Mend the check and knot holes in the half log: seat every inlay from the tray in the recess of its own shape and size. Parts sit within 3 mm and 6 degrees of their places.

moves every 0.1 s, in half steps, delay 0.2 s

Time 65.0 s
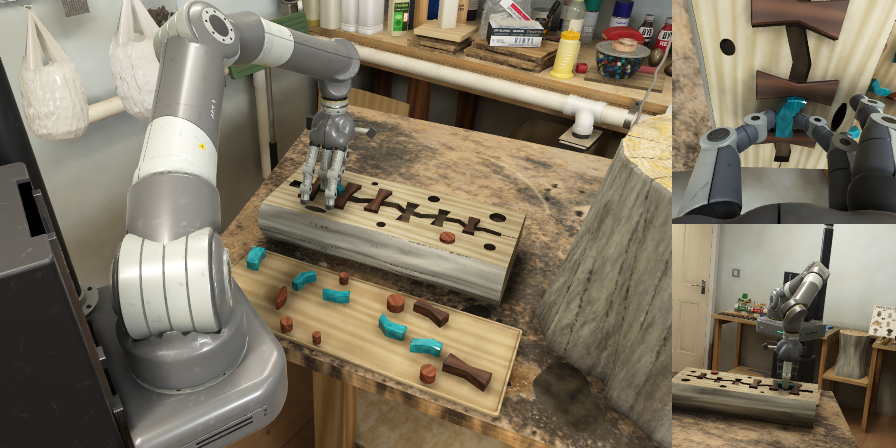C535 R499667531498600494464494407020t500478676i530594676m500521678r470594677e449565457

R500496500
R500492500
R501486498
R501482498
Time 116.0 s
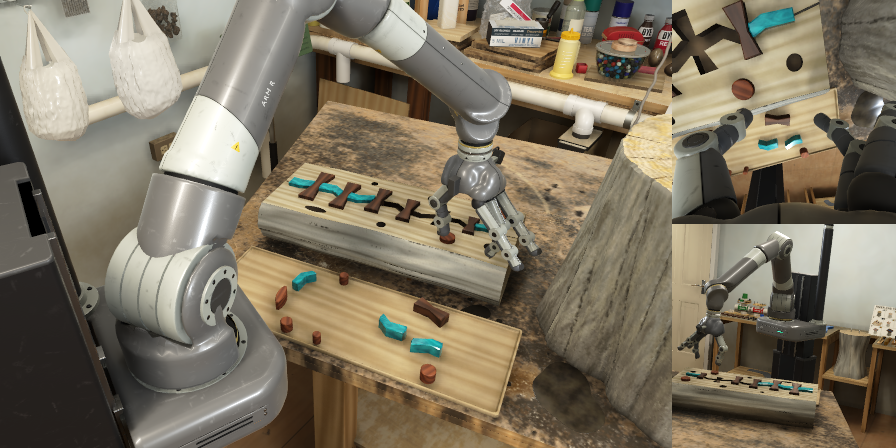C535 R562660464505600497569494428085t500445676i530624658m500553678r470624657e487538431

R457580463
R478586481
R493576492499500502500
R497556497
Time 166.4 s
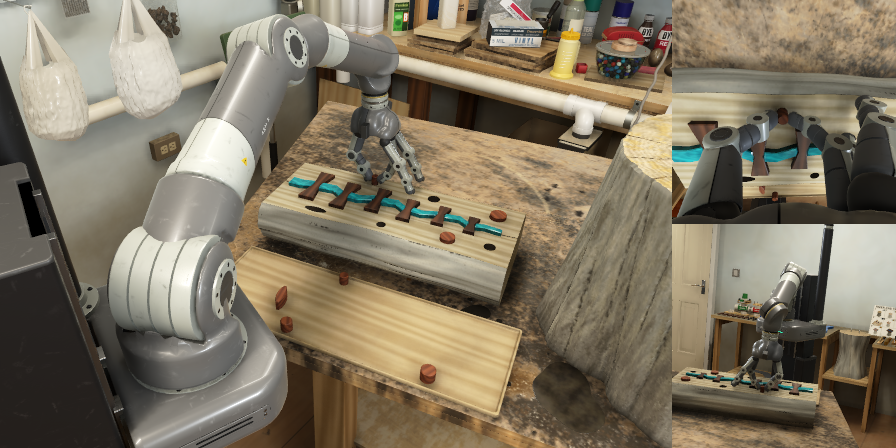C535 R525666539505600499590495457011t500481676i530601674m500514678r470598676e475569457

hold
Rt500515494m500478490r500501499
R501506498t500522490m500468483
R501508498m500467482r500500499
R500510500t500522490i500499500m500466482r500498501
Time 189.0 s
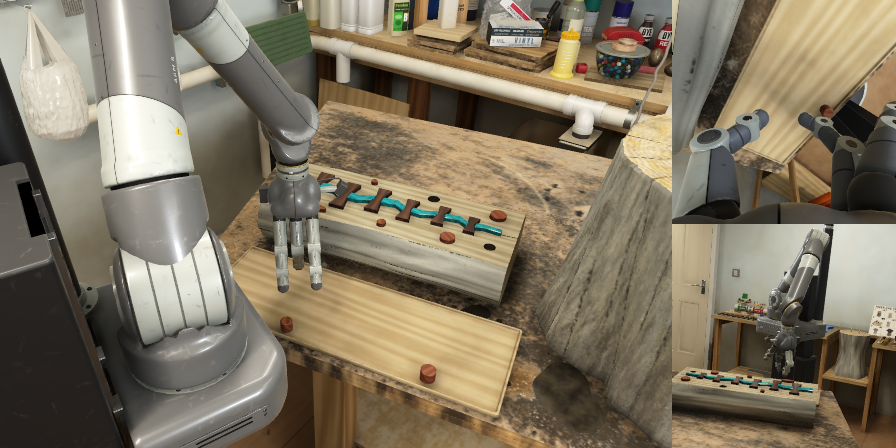C535 R481675464502600495517495402040t500467676i530624657m500530678r470623659e440526422

R489532427500472500500
R490528445500480500500
R493524466499488502500
R497520483497494501500
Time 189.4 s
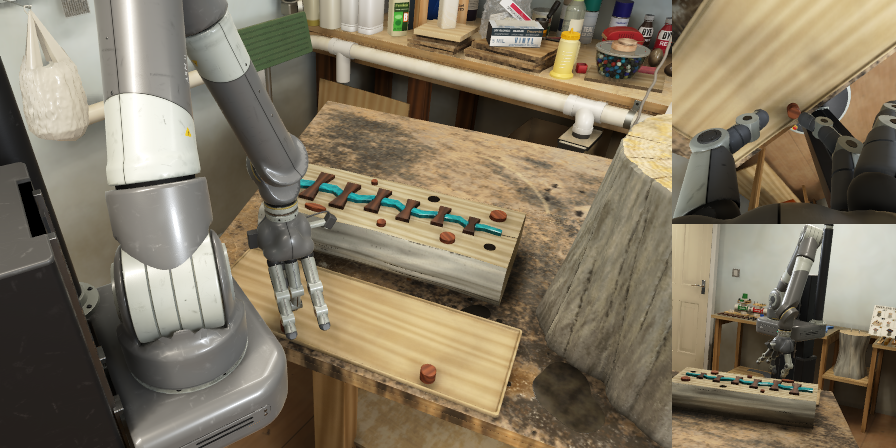C535 R478682447503600496539495408040t500467676i530623658m500530678r470623659e447524420

R501512494
hold
R500500500
hold
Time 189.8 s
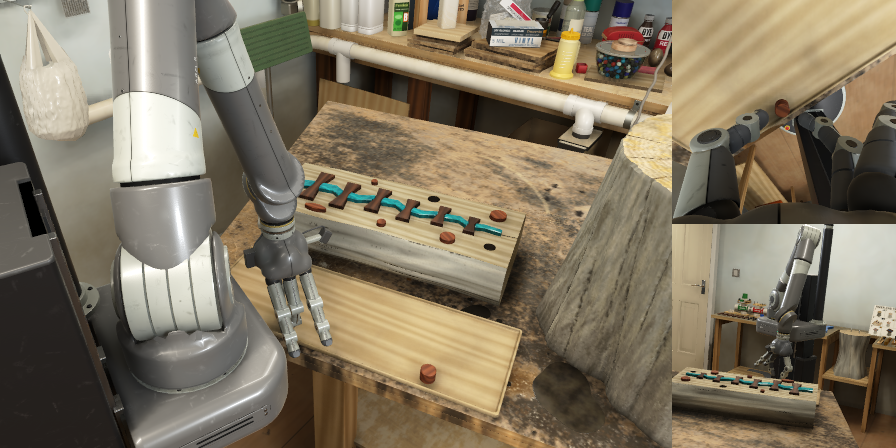C535 R477686443502600495543495410040t500467676i530623658m500530678r470623659e448525422

R500502500t500503500m500496500r500502498
R500516500t500504500m500495500
R500530500t500504500
R500530500t500504500m500495500
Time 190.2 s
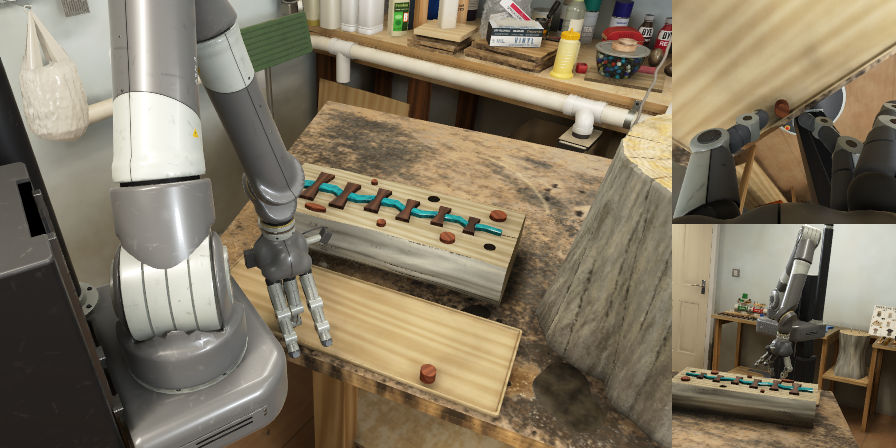C535 R477687443502600495543495410038t500468675i530623658m500529678r470622659e449526424

R500522500t500504500m500495500
R500510500t500504500
Rt500504500m500495500
Rt500504500m500495500
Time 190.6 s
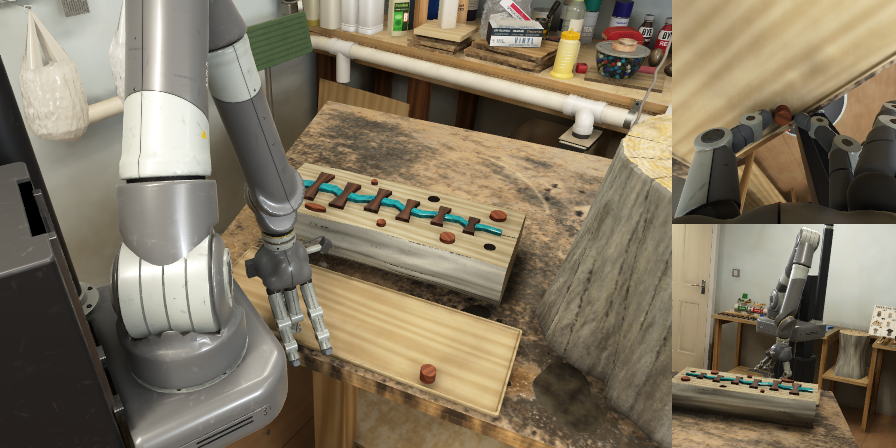C535 R477693443502600495543494410027t500473675i530623658m500523678r470622660e452529428

R498498499t500504500m500495500
R500482500t500501500i500501499m500498499
R506464501t500504499i500499500m500493497r500501499
R533448509t500507498i500495504m500487495r500497503
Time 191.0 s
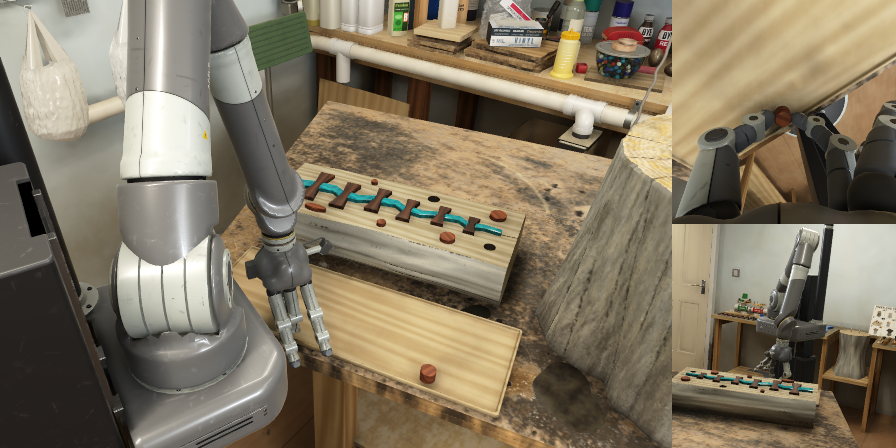C535 R477692443502600495543495410021t500475676i530623658m500520679r470622660e451528427

R565440521t500509497i500492506m500486495r500493506
R593446531t500510497i500493506m500486495r500491507
R610458534i500495504r500491507
R618466536i500497502r500493505
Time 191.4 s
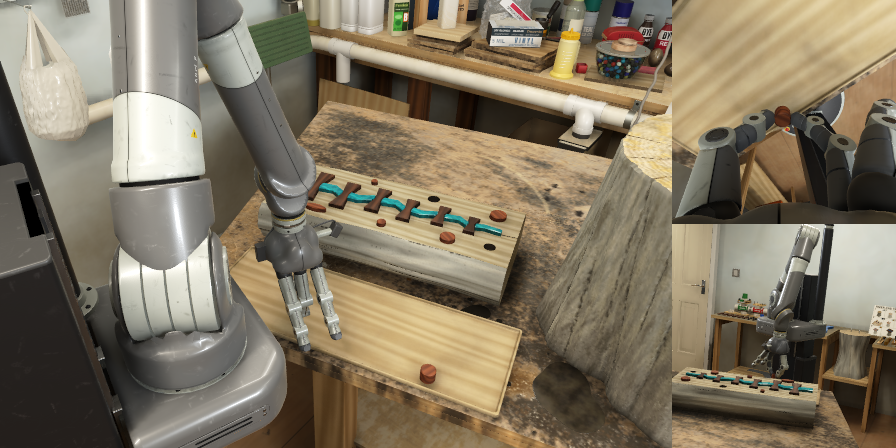C535 R487680446502600496543495410019t500476676i530613667m500518677r470618663e452523420

R618468536r500495503
R615466537501502498500
R615466537r500497502
R616468535i500502499r500494503
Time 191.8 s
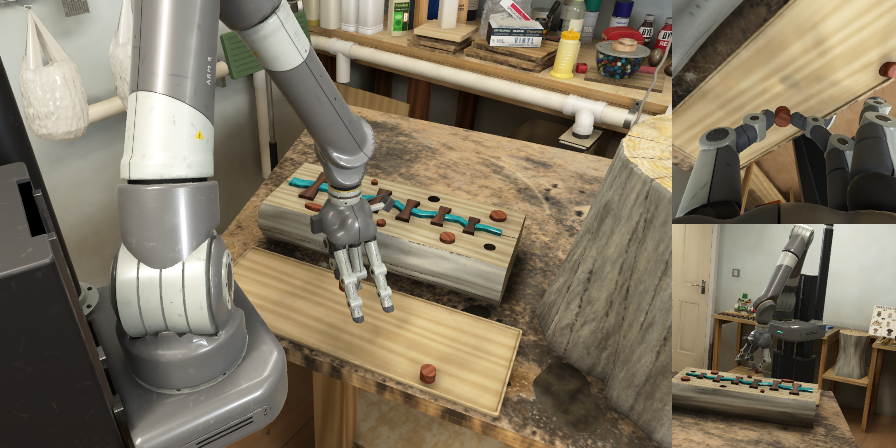C535 R512672454502600495543495410019t500476676i530607671m500518678r470608670e461526424

R616468535
R615468537
R615466537r500495502
R614466534r500495503
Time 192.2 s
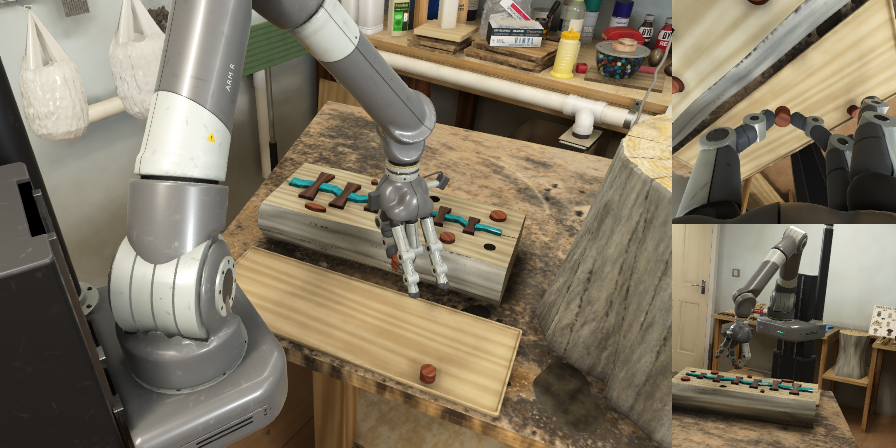C535 R538665462502600495542495410019t500476676i530607671m500518678r470602673e472532430

R614468534r500494503
R611474535
R603482534500502500500
R582502526
